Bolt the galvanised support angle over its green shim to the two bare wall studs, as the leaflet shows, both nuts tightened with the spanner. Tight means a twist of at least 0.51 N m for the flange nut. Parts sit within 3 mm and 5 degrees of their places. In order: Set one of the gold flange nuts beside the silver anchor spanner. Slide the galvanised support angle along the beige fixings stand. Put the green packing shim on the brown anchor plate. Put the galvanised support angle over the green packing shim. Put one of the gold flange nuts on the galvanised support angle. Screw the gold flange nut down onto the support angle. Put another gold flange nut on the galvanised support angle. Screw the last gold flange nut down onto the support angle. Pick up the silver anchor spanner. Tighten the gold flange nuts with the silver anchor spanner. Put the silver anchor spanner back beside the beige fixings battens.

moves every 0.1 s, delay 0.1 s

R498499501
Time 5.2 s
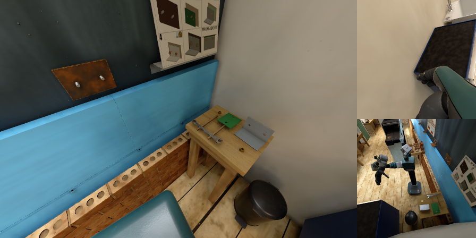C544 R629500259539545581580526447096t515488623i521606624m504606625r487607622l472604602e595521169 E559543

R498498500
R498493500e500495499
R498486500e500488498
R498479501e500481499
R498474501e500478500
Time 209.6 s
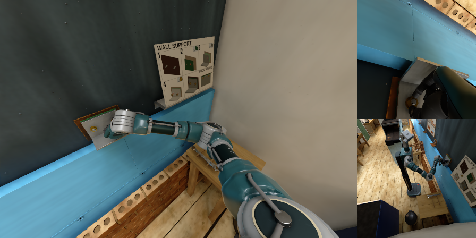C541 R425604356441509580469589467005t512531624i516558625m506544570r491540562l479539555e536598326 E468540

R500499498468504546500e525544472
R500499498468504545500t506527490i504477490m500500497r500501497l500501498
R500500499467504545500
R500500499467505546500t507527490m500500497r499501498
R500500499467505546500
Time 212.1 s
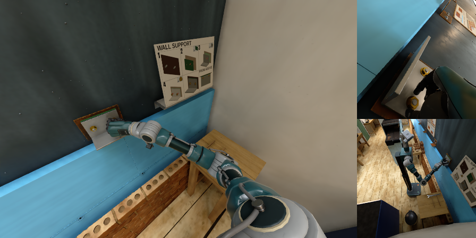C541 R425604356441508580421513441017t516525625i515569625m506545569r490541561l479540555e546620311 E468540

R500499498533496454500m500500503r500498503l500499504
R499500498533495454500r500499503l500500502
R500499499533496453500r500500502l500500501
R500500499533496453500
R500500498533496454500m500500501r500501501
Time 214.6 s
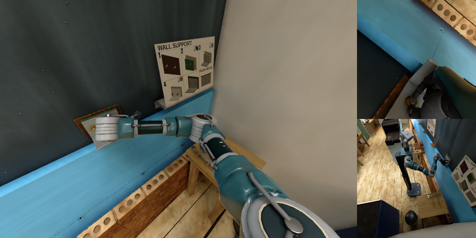C541 R425604356441508580500599490007t514531624i516560625m507544572r490540563l479539557e528591329 E468540

R499500498468504543500t502513497i502489497m500500497r500501498l500500498
R499499498468504544500t504514496i502488496m500500497r500501498l500501498
R499499498469504544500t504516495i502488496m500500497r500501498
R499499498469504544500t505517495i502487495l500501498
R500500498469504544500t504518494i502486495m500500498r500501498e520543469
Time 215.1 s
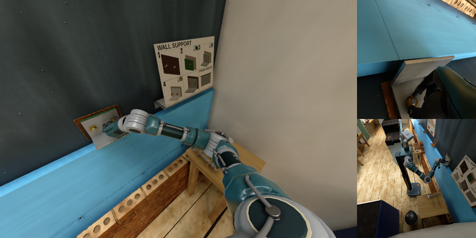C541 R425604356441509580439560449006t513531624i516559625m507544568r490541560l478540555e541605323 E468540

R500500498468504545500t504519494i502485495
R500500498469504545500t505521493i503484494m500500498
R499500499469505544500
R499500499469505544500t505523492i503482493r499500499l500500499
R499501499468505544500t505524491i502481492m500500499r499501498
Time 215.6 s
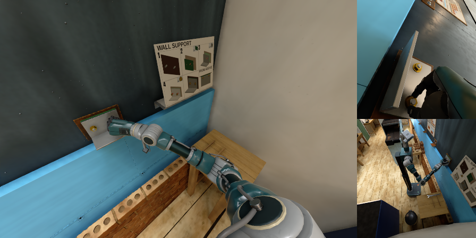C541 R425603356440509580422469445006t514531625i517559625m507544566r490542559l478541554e546626305 E468540

R499501499468505544500t506525491i502480492l500501498
R499501499468505544500t506526490i503480491m500501498e472524463
R499502499475504535500t505527490i504479491r500500499
R499502498487503518500
hold
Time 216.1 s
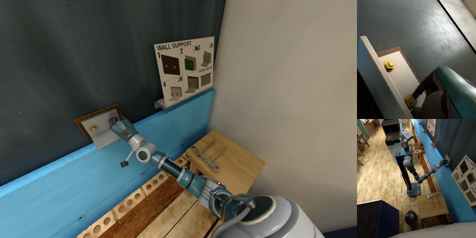C541 R425603357440508580465408482006t515531624i516559625m507545564r490543557l478542552e536639288 E468540

hold
hold
Rt502514496i501488496
R497501498502500496500t500499500i500499500
R497501497513498481500i500501500
R497501498526497464500t500498500i500501500
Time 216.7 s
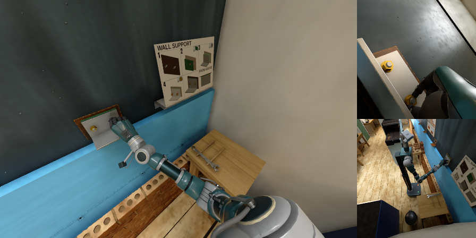C541 R425603357441508580465408483007t515531625i516560625m507545563r490543557l478542552e534640286 E468540

R498500499533496455500t500498500i500501500
R499500498534495453500t500498500i500501500
R498501498534495452500t500496499i500505499m500498503r500500502l501498502e518464544
R498500498534495453500i499505499m500500506r501497504l500499503
R498499497534495453500t500498500i499506500m500500506r500498506l500499504
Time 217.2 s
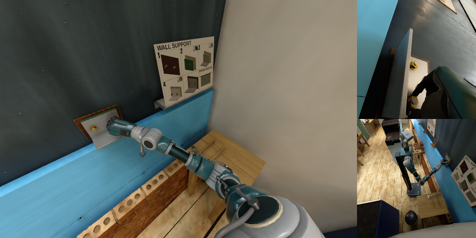C541 R425604356441508581420482443013t515526624i516565625m507544565r490542558l478541553e545625307 E468540

R500499498534496453500i499502500m499500506r500500504e497452542
R500499498533496453500t499501500m499499505r500500504l501498503
R500500498533496453500t500501500i500499500m500500502r500500502l501499503
R500499498533496453500m500500502r500499503l501499503
R500500498532496454500m500500502r500500502e466462519
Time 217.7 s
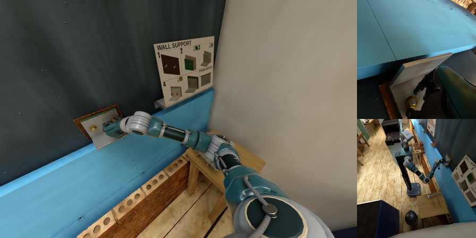C541 R425604356441507580444568453016t515525624i515569625m506544573r490540564l479539557e541606322 E468540

R500499499532496454500
R500500498533496453500
R500500498533496453500
R499500498531497457500
R499499498520498472500
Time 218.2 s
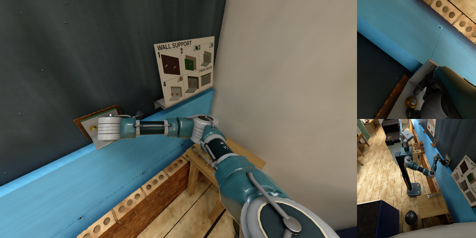C541 R426604356440508580527596511015t515526624i516568625m506543574r490540566l479539559e521584329 E468540

hold
Rt499500500
hold
hold
hold
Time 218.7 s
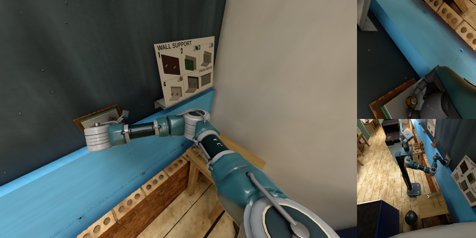C541 R426604356441508580542588523015t515526624i516568625m506543574r490540566l479539559e518583329 E468540

Rt500505500i499496500
hold
R499500499499500501500i500496500
Ri500495500
R500500499t500499500
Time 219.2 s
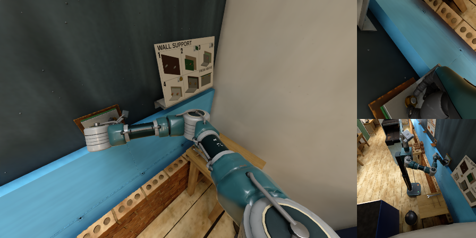C541 R425604356441508580542588522009t515530624i515565625m506543574r490540566l479539559e518583329 E468540

Ri500495500
Ri500497500
R499499499498501503500t501510497i501492497m500500499r500500499
R499499498487502518500t502520494i503484494m500500497r500500497l500501498
R499500498474503535500t503527490i504477489l501500497
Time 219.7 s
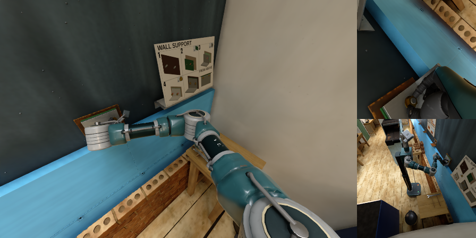C541 R425604356441509580538590519007t515531624i516560625m506544574r490540565l479539559e519583329 E468540

R500500498468504544500t503525491i504477490m500500497r500500497l501500497
R500500499466505546500m500500497r500500497l501501498
R501500499466504546500t508523491m500500497r500500497l500500498
R500500498467504546500t513523491i495480490m500500497r500500497l500500498
R499500497467504546500t516522492i495480490m500500497r500500497l500500498e531542477
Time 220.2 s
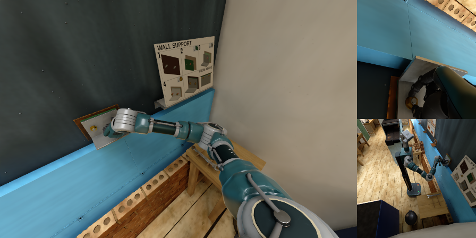C541 R425604356441509580464586464000t507535622i525556624m506544569r490540561l479539555e535597327 E468540

R499499497467504547500t517523491m500500497l500501498
R499499498467504547500i502480491m500500497r500501498l500501498
R500500499467505546500
R500501499467505546500t507526490i502481492m500501498r500501498l500501499e501547458
R500502499467505546500
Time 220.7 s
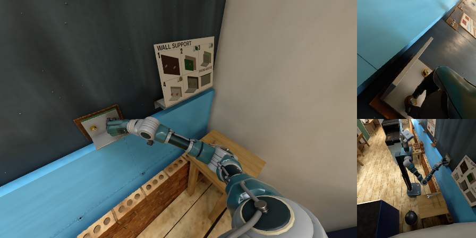C541 R424603356441509580420494441006t520531624i516558624m506544564r490541557l479541552e546623309 E468540

R500502499466505546500t502527490m500501498r499501499l500501499
R499502498466505546500
R499502498466505547500
R498502498469505544500t501526490r500501499e473521465
R498502498480504528500
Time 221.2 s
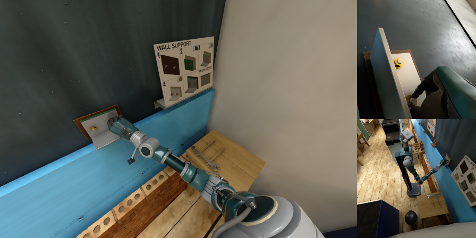C541 R425603357440509580451418472006t520532624i516559625m506545563r490542556l478542551e539637292 E468540

R498502498492502511500
hold
hold
Rt501519493i503483494
R497501497502500496500t500506498i501494498
R497501497513498481500t500499500i500501500
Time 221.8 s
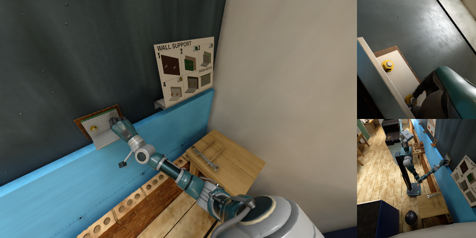C541 R425603357441508580465408483006t519532624i516560625m506545563r490543556l478542551e534640287 E468540

R497500497525497465500t500499500i500501500
R498500498533496455500t500498500i500501500
R498500498534495453500t500498500i500501500e522471540
R499500499534495453500t499495500i500504500m500500502r500499502l500499501
R499500498534495453500t497495500i500506500r500497503
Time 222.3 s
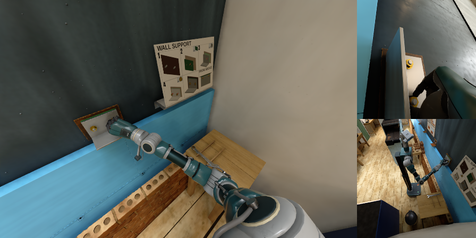C541 R424604356441508581426454451010t519529624i515562625m506545563r490543556l478542551e543633299 E468540

R499499498534496453500t496497500i499507500m500499507r500498506l501498505
R499499498533496453500t497500500i499506500m500499504r500499504l501499504
R499499499533496453500m500499507r500500503l501498504e487453537
R500500499533495453500m500500505r500501504l500500504
R500500498533495453500i500499501m500500505l500500504
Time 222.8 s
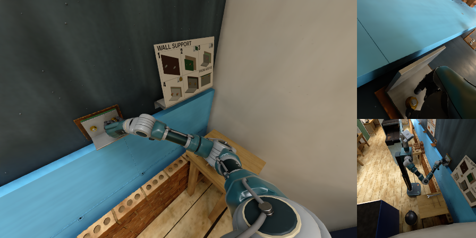C541 R424604356441507581433551446017t515525624i515571625m506544569r490540562l479539556e543611319 E468540

R500499498533496454500i501497501r500500502
R500499498533496454500i501496500r500500502
R500500498533497454500
R500500498533497453500r500500501
R499500498530497456500
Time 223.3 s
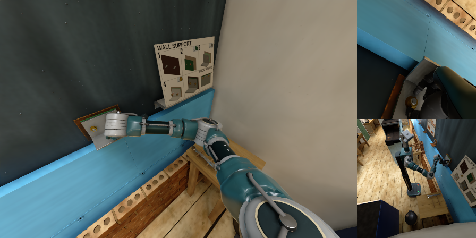C541 R425604356440507580503600493015t515526624i516568625m506544574r490541566l478539560e528591329 E468540

R499499498519498472500
R498500498508499489500t499500500
hold
Rt498499500
R499501499498500501500t499502500i500498500
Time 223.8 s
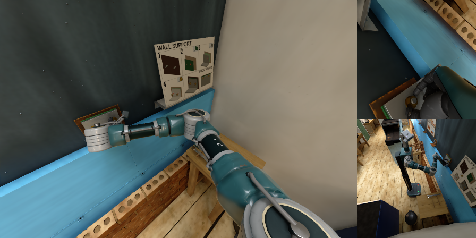C541 R425604356441508580542588523014t516527624i516568625m506544574r490541566l478539560e518583329 E468540

R499501499495496505500t499504500i499496500
R500500500493492508500
R501500501494493507500t499504500i500495500
Rt500504500i501495500
Rt501500500i501495500
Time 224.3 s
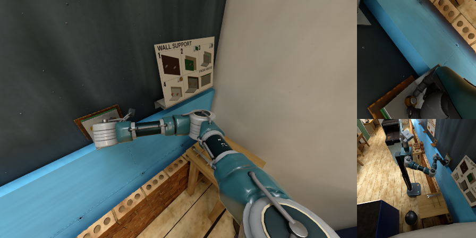C541 R425604357434508575534592519010t514529624i515564625m506544574r490541566l478539560e524584330 E468540

R498500498499500500500t501499500i500495500
R499500499499500501500t501505499i500496499
R499500499497501504500t501512497i502491497m500500498r500500498l501500498
R499500499486502517500t502519494i503485494m500500497r500500497
R499500499472503531500t502519494i503484494m500500497l501500497e526523496
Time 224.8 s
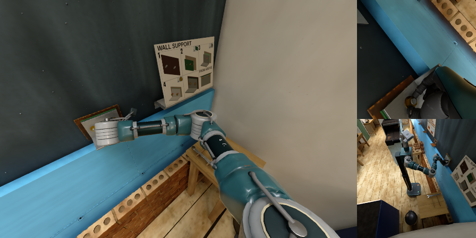C541 R425604357434508575531594517007t514530624i516560626m506544574r490540566l479539559e525584330 E468540

R499500499465504540500i502484494m500500497r500500497
R499500499463504542500t504518495m500500497r500500497l501500497
R499500498463504542500t506518495m500500497
R499499498463504542500t507518495m500500497r500500497l500500498
R499499499463504542500m500500497l500500498
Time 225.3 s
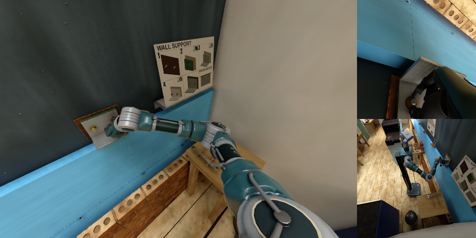C541 R425604356434509575469587462005t511531624i517559625m507544569r490540561l480539555e539598326 E468540

R499500499463504542500e522539475
R499500499464504543500t508518494m500500497r500501497l500501498
R499500499466504540500
R500499499478503527500t512518494m500501498
R500499499491502511500
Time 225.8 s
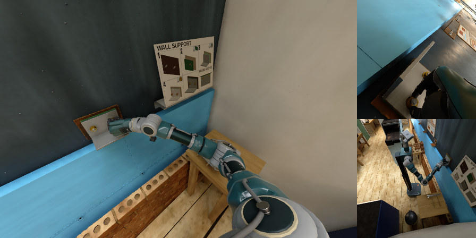C541 R424604356434509574426504433005t509532624i517559625m507544564r490541557l479540552e549617313 E468540

R500500499498501503500m500501499r499501499l500501499
hold
Rt513518494i501485494r499502499
Rt510514497i501489496r500501500
Rt503505499i500496499r501500500
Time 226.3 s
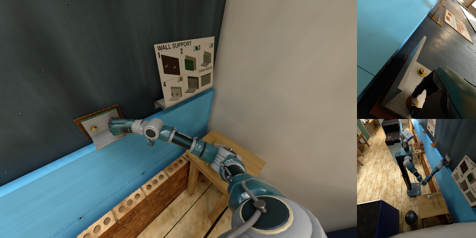C541 R425604356434509575425498434006t509532624i516559625m507545563r490542556l478541551e549618313 E468540

R499499499503500497500t500499500i501500500r500499500
R499499498514498485500t500499500i500501500r500499500
R499499498526497471500t500498500i500501500
R499500498532496463500t500498500i500502500
R499500498534496461500t501495500i500505500m500499502r500500502l500499501e483468523
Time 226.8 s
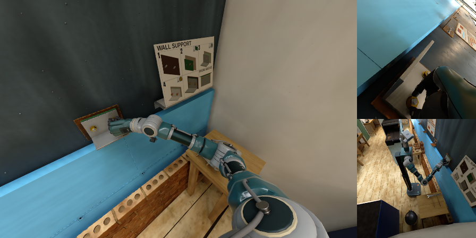C541 R425604356434508575429525434009t509530624i517562626m507545563r490542556l478541551e548613317 E468540

R499499498534496461500t503495500i499506500m500499505l501497503
R499499498534496461500t505495501m500500506r500499505l501498505
R499499498533497461500t506497501i499502500m500500506
R499499499533497461500i499500500m500500502l500500503
R498499499534496460500t502498500m500500502r500500502
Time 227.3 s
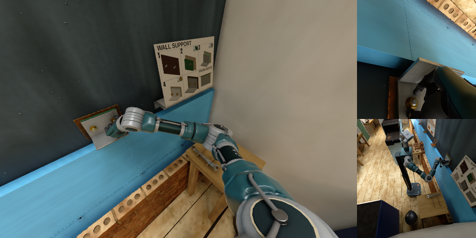C541 R425604356434507575475591468017t515525624i516568626m507544569r490541561l479539555e538597327 E468540

R498499499534496460500t500499500m500500502r500500502l500500502
R498500498534496461500r500500502
R498500498531497463500t498499500m499500502r500500502l500500502
R499500498520498476500t497499500m499500502r500500502
R498499498508500490500r500500502
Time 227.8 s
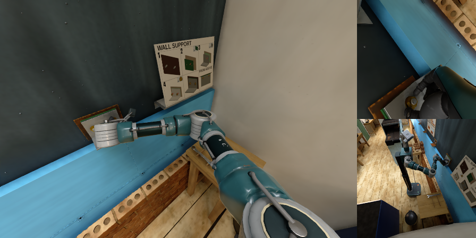C541 R425604357434508574540588526016t518525624i515568626m507544572r490540564l478539558e523583330 E468540

Rt497499501m500500502l501500501
hold
R500501497t498499501
R507499489t498499500
R515496479t499500500
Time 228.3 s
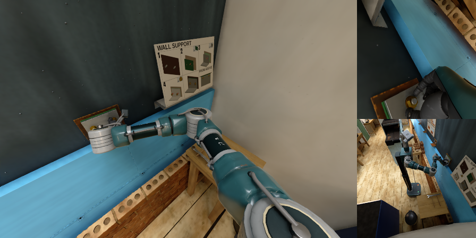C541 R426604356434508575547582533017t515524625i515568626m506544574r490540566l479539560e521582330 E468540

R523487471t500502500
R524480470
R516484480
hold
hold
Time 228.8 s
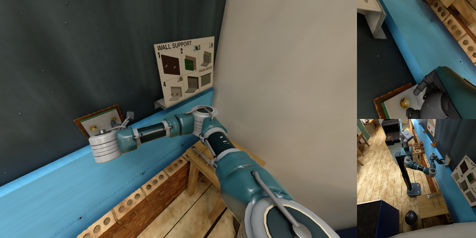C541 R435598345434508575547582533015t514526625i515568626m506544574r490540566l479539560e525580331 E468540

hold
hold
hold
R501498498
R501498498
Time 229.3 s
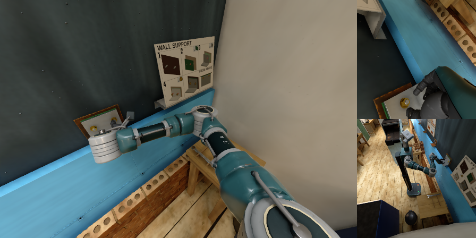C541 R435598345434508575547582532015t514526625i515568626m506544574r490540566l479539560e525580331 E468540

hold
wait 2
Rt501499500i500502500
Rt500491501i500511502m500499510r500500503l500500501
Rt500478501i500523501m498514534r499501525l501498514
Rt500468499i502531499m497544548r497526550l499510538
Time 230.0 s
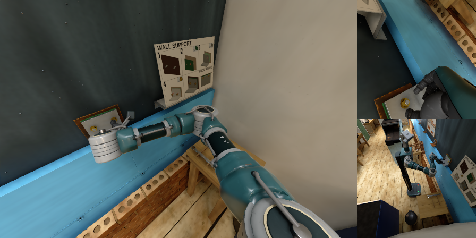C541 R435598345434508575547582532023t515521626i515575627m506543581r490540568l479538561e525580331 E468540

Rt501471497i505526497m497558538r496555551l493541546
Ri506516497m500542516r498559529l491562529
Rt500492498m501522501r500536508l494551506
Rm501511499r501517498l499526494
Rm500507500r500510498l501510495
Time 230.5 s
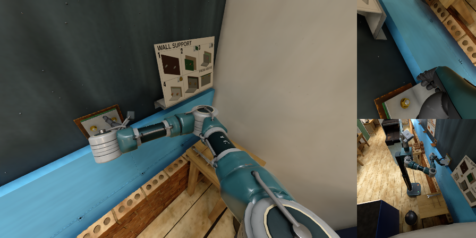C541 R435598345434508575547582532096t515488623i521606624m504601625r487599623l471596606e525580331 E468540

R502501498500500501500t500506501i500498500m500496500r500503498l501489504
R520508498500506509500t500511501i500492501m500488500r500493499l500480505
R542518498500514519500t500513501i500488501m500488500r500488500l500493503
R556523499499518525500t500513500i500486500m500488500r500488500l500500501
R557524499499519526500t500512500i500487500m500488500r500487500l500498500
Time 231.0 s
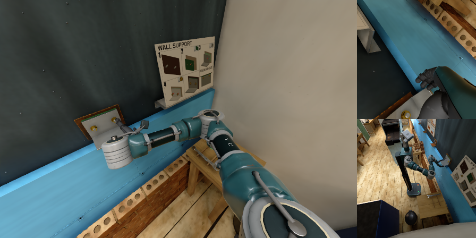C541 R450603346446496584533591525076t515502624i521593625m504592625r487593622l472590608e537587330 E468540

R553523499500519526500t500513500i500487500m500488500r500488500l501488501
R550523499500519526500t500513500i500487500m500488500r500488500l500488500
R547522501500519527500t500511500i500487500m500488500r500488500l500490500
R546522502500518527500t500510500i500489500m500490500r500489500l500496500
R543522502501518527500t500502500i500495500m500495500r500495500l500496500
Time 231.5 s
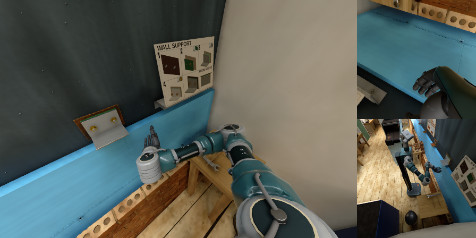C541 R477614347483480596495598520038t515520624i521573625m504573625r488574622l472574609e557598323 E468540

R541521502501518527500t500502500i500497500m500497500r500497500
R536521503501518527500m500499500
R534520504501518526500t500506499i500497500m500498500
R531520504501518526500t500503500i500499500m500499500
R529520505501518527500t500506499i500497499m500498499
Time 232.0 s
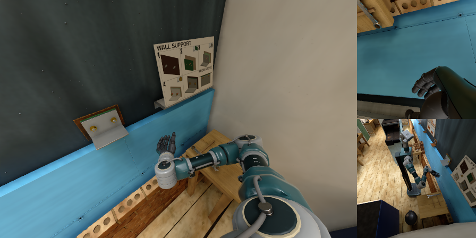C541 R497625350525480595458586529030t515524624i521569625m504570625r488571622l472572609e570604315 E468540

R525519505502518527500t500499500i500501500m500501500
R523518506502518527500m500501500
R520517506502518527500
R519517507502518527500
R517517507503518526500
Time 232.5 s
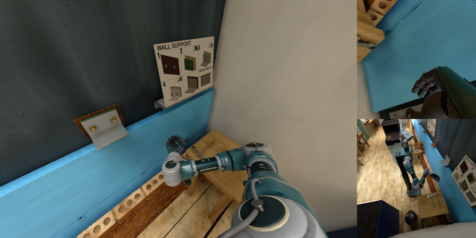C541 R511635353559498580436559549031t515524624i521570625m504570625r488571622l472572609e575608309 E468540

R516516507503518526500
R514515507503518527500
R513515507504518527500
R512515506504518526500e503504494
R511514506504518526500
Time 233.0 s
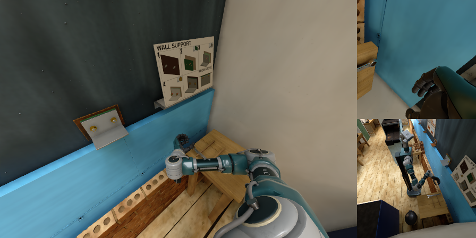C541 R518644356576523561435527571031t515524624i521570625m504570625r488571622l472572609e577611306 E468540

R511513507504518526500
R511513506504518526500
R512512505504518526500
R512512505504518526500
R512512504504519526500
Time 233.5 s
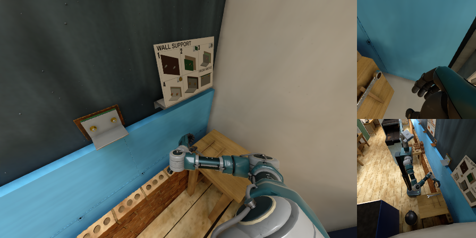C541 R524652359574556538456496590031t515524624i521570625m504570625r488571622l472572609e579614302 E468540

R512512504504519526500
R513512503504519526500
R514512503504519525500
R515511502503520525500
R516511501502520525500e512500488
